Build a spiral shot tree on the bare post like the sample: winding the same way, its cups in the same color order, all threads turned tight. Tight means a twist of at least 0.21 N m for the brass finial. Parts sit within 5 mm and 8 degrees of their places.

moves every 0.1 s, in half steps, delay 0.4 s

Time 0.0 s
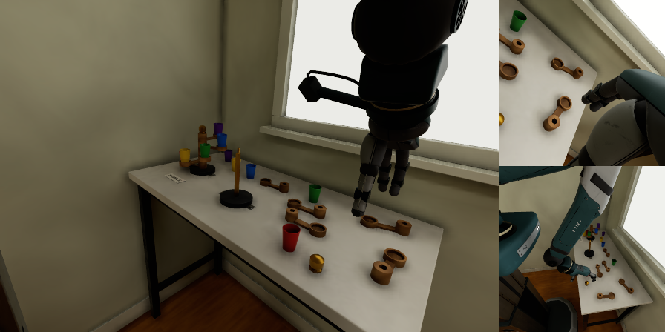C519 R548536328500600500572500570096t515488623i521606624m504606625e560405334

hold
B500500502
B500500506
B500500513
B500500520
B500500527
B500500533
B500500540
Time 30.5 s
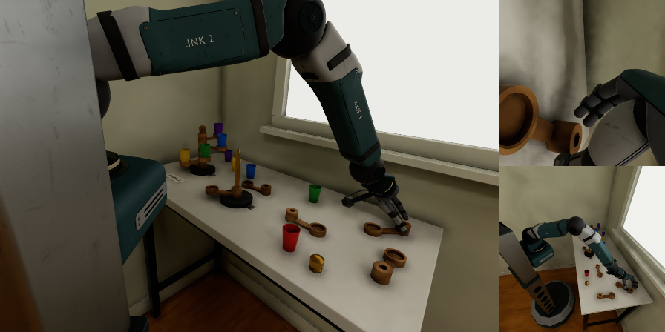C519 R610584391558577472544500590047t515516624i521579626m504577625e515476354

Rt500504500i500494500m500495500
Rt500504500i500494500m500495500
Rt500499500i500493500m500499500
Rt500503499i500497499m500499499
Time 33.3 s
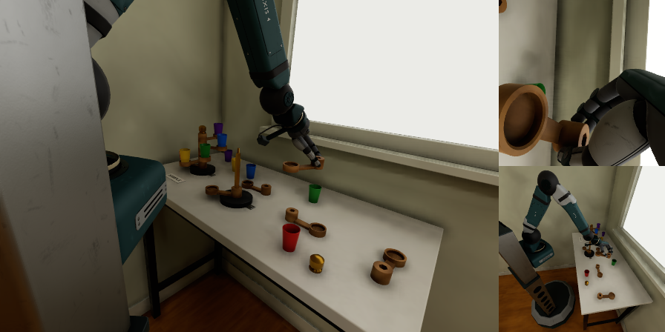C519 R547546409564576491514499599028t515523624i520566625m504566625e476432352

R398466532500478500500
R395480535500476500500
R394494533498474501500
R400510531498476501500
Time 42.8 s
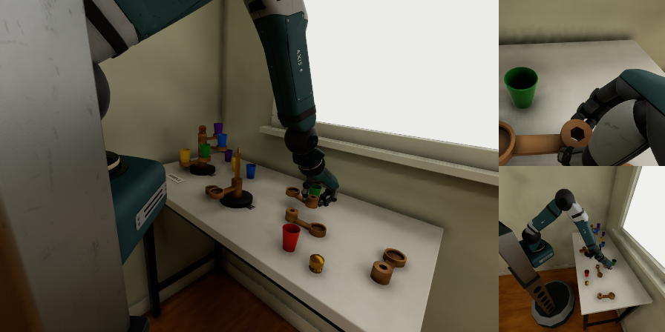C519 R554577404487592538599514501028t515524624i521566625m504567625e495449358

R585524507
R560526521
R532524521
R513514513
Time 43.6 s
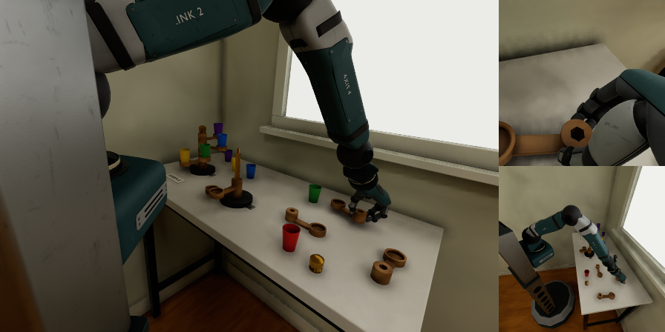C519 R585583398491592539598514488028t515524624i521566625m504567625e509463354

R500506500502500496500
R497512500502500493500
R498512501
R498508501
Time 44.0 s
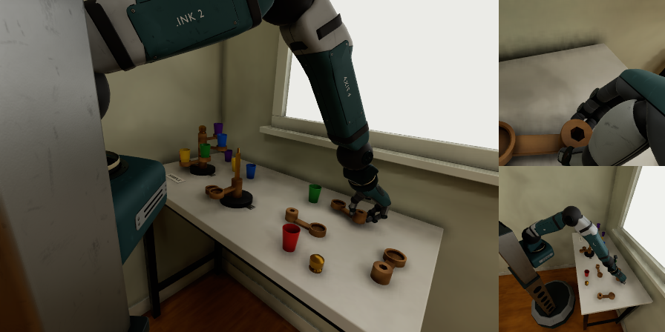C519 R585583398492592539598514488028t515524624i521566625m504567625e510464354

R500504500
R500502500
hold
hold
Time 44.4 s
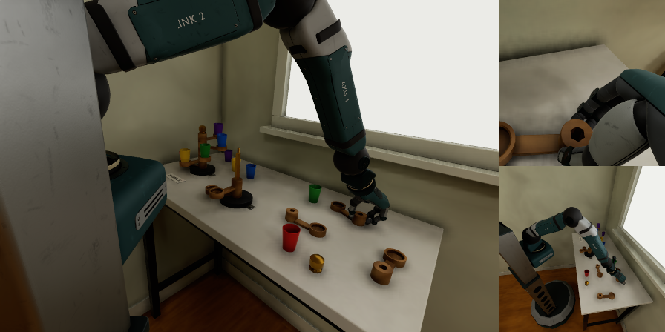C519 R585585398495591540599511489028t515524624i521566625m504567625e510465354

R500500500500500500500t501510498i500493498m500496499
Rt499500500i500499500m500499500
R500498500t500498500i500502500m500502500
Rt500496500i500504500m500505500
Rt500491500i500513500m500512500
R498494501t500485500i500519500m500517500
R498476504499496498500t500489500i500514500m500513500
R498460507496492495500t500495500
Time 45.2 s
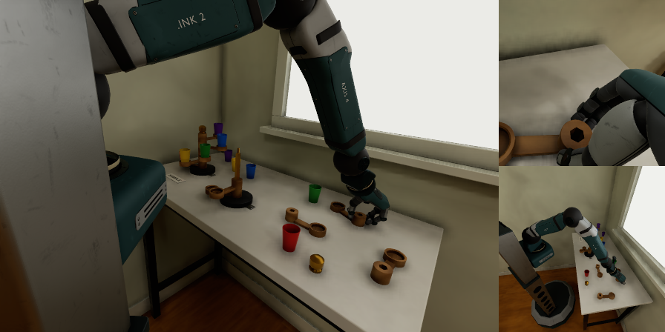C519 R585585398495591540599511489032t515521624i521568626m504568625e510466354

R497462518490478485500
R493474533486466476500
R492482547479456468500
R490484552477452465500
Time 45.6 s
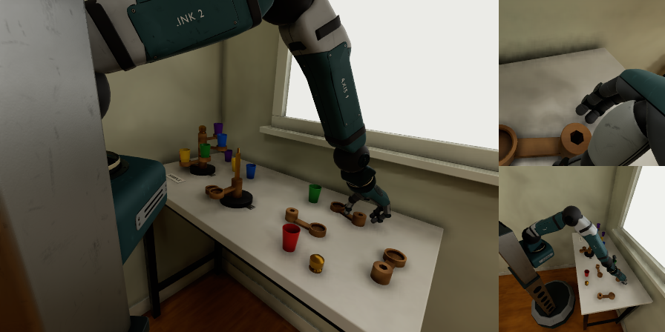C519 R585582399495592539599510491062t515508625i521585626m504585625e509464354

R489482550476452463500
R487484548476454463500
R487488548476458463500
R488494546476460463500
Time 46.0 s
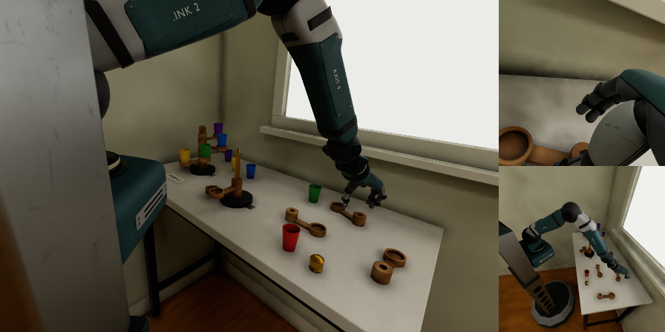C519 R584577405504596528598491517062t515508625i521585626m504585625e506461356

R487498548473460460500
R486504550474460457500
R486506547476464460500
R489508537481472467500
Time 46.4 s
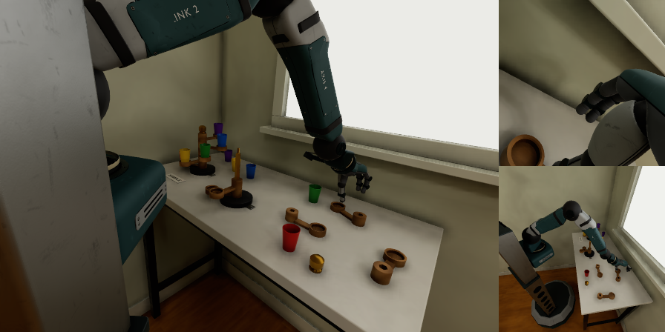C519 R583573415524596515582472550062t515508625i521585626m504585625e504460361

R495504522489484480500
R497502510
hold
R498500501500500500500
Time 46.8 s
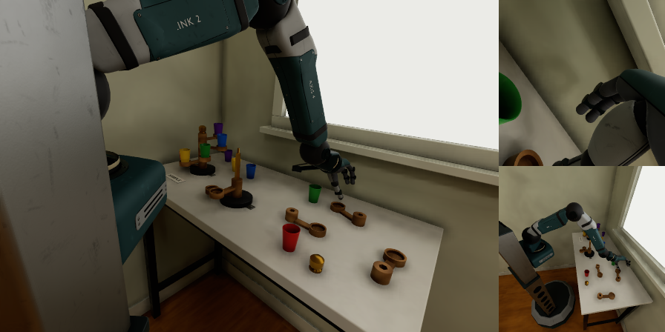C519 R581574424548587508555463575062t515508625i521585626m504585625e502464366

hold
R499504498
R496520498
R492538496
R484534492
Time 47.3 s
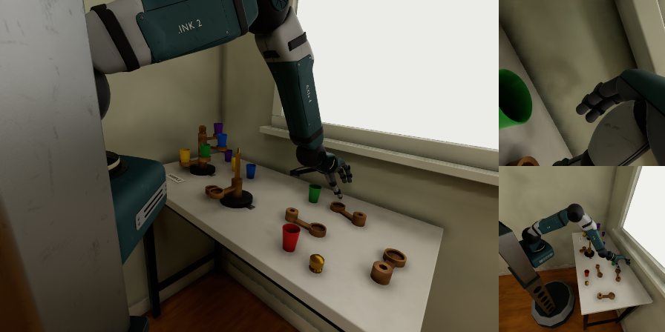C519 R580574426553585507549463579062t515508625i521585626m504585625e502466368

R476520486
R466508476
R461502467
R462500459500502500500
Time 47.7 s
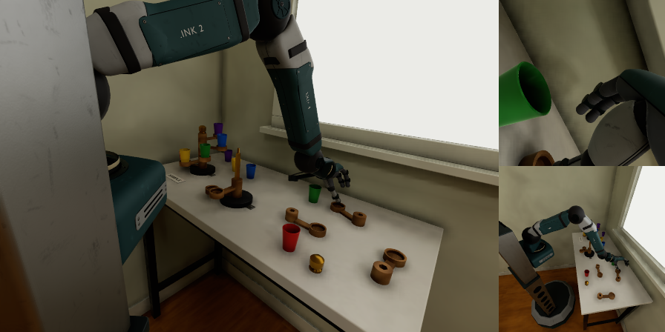C519 R579580425553585507549463579062t515508625i521585626m504585625e503468369

R468500454500504500500
R477500449500506500500
R485500446498506501500
R492500442498508501500
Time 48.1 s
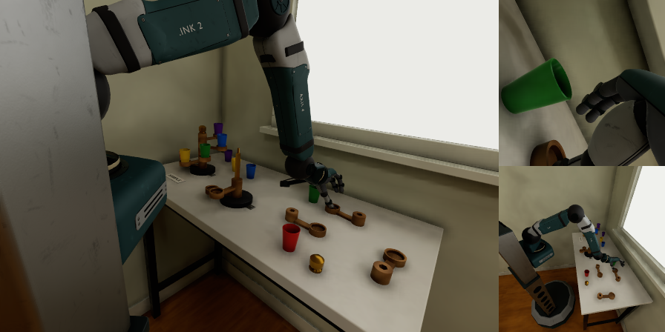C519 R572581420553585507549462579062t515508625i521585626m504585625e503467368

R500502442500510500500
R508502443500510500500
R516500444500510500500
R523498446500512500500
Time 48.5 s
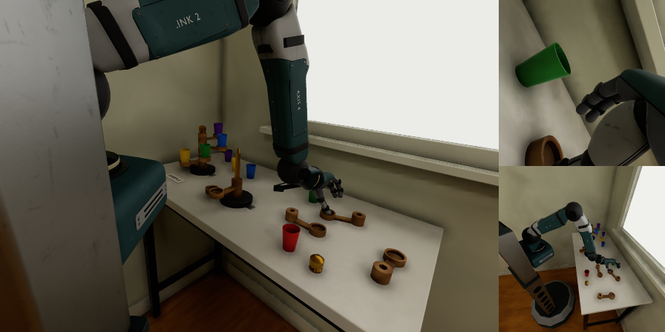C519 R568581409553585505552463577062t515508625i521585626m504585625e502463365

R530498451500512500500
R537500453500510500500
R542500456500510500500
R545500464500510500500
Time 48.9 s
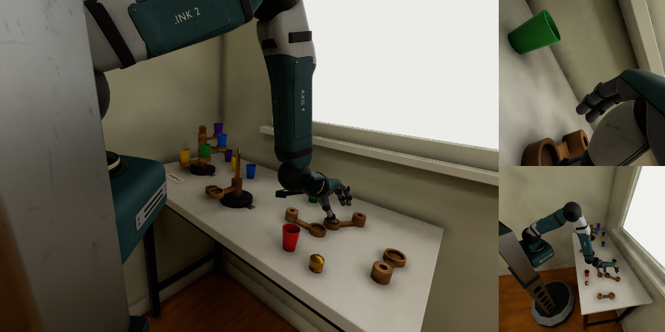C519 R570581397553585501558463572062t515508625i521585626m504585625e505462360

R548500470500508500500
R545500477500506500500
R536500484500504500500
R515498493
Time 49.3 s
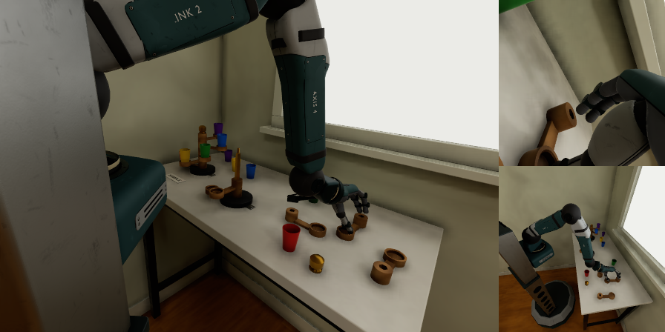C519 R578581387553585497564462567062t515508625i521585626m504585625e508462355

R500492500497500500500
R495480507494496499500
R496472514487490500500
R495478529474480500500
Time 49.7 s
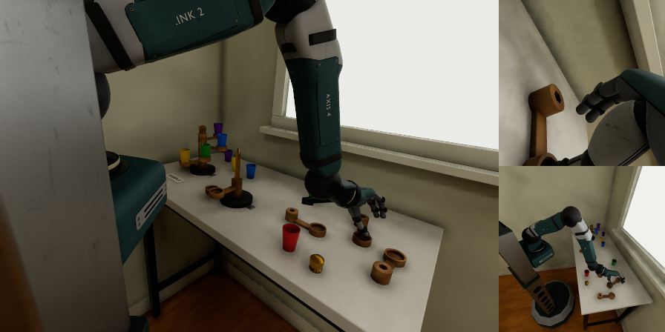C519 R586581383553585495567463565062t515508625i521585626m504585625e510464352

R494488543462470500500
R493496546459466500500
R494498543460468498500
R493504539466470499500
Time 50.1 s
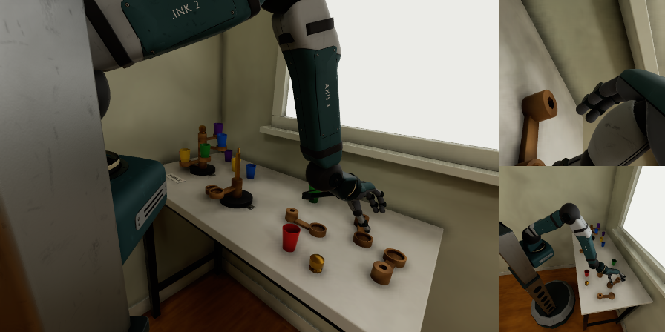C519 R585577385553584491563467570062t515508625i521585626m504585625e508461352

R493506536470472498500
R496504524482482499500
hold
hold
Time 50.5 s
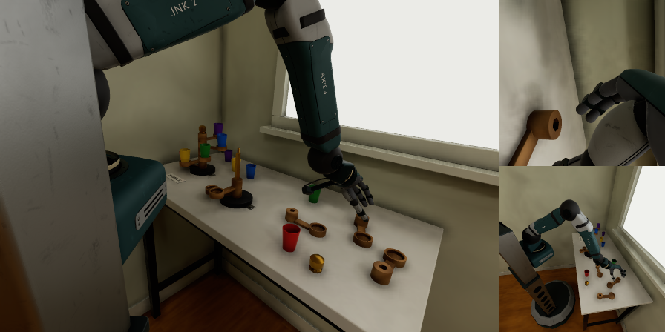C519 R584576394558579480544490590062t515508625i521585626m504585625e505458356

hold
R502516499t500505500i500495500m500495500
R505532496502502499500
R506538495t500506500m500495500
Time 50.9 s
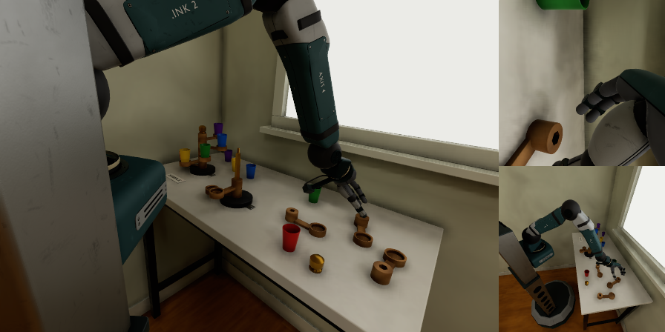C519 R583577398561576478534501594062t515508625i521585626m504585625e504459358

R502534496t500504500i500495500m500495500
R499524498t500504500i500495500m500495500
R500516500t500504500i500495500m500495500
Rt500504500i500495500m500495500
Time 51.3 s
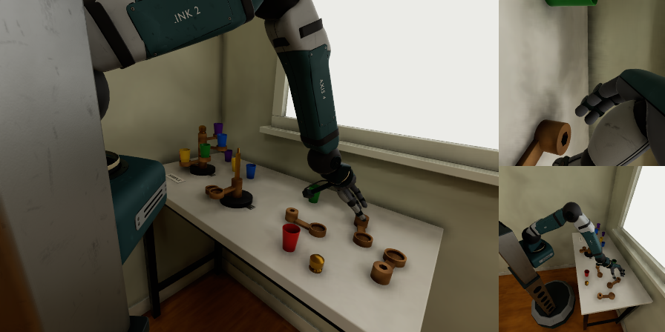C519 R584581397561576478535500594054t515512625i521581626m504581625e506462359

Rt500504500i500494500m500495500
Rt500504500i500494500m500495500
Rt500505500i500494500m500495500
Rt500505500i500494500m500495500
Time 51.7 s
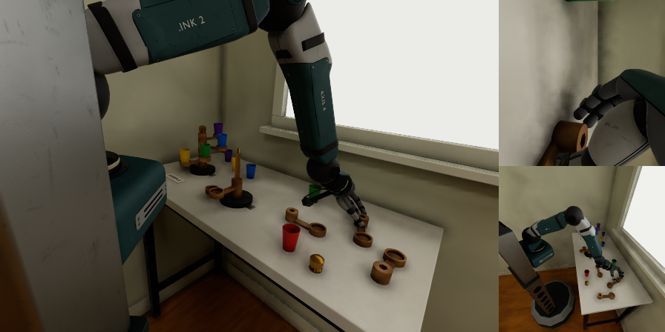C519 R584586397561576478535500594044t515517625i521576626m504575625e508466360

Rt500505500i500494500m500495500
Rt500500499i500499500m500495500
Rt500505499i500496499m500499500
Rt501514497i500492498m500498499
